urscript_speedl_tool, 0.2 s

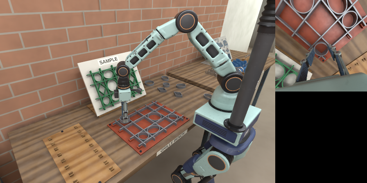R -72 580 783, -1 100 0, 20 0 -98, 57. Base. Camera 650, 0 48 88, 100 0 0

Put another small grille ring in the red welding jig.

speedl(in_tool([-0.002, 0.001, 0.011, 0.02, 0.03, 0.00]), a=5)
rq_move(165)
set_base([0.000, 0.000, 0.00])
